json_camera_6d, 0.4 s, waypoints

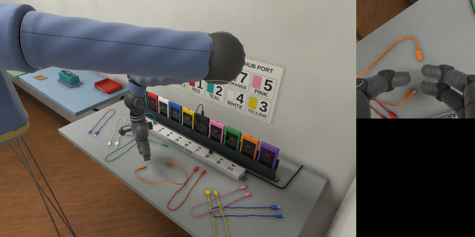R -139 156 1116, 10 86 50, -28 -46 84, 14, tips 0 -19 158, 15 18 160, -15 18 160. Base. Camera 1661, 1 -84 -54
{"arm": {"position": [-0.139, 0.156, 1.116], "rotation": [-0.955, 0.226, -0.191, -0.277, -0.458, 0.845], "gripper": 0.014, "thumb": [0.000, -0.019, 0.158], "index": [0.015, 0.018, 0.160], "middle": [-0.015, 0.018, 0.160]}, "base": [0.000, 0.000, 0.000]}

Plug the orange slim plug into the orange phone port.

{"arm": {"position": [-0.163, 0.204, 1.138], "rotation": [-0.831, 0.374, -0.413, -0.545, -0.394, 0.740], "gripper": 0.015, "thumb": [0.000, -0.020, 0.158], "index": [0.015, 0.018, 0.160], "middle": [-0.015, 0.017, 0.160]}, "base": [0.000, 0.000, 0.000]}
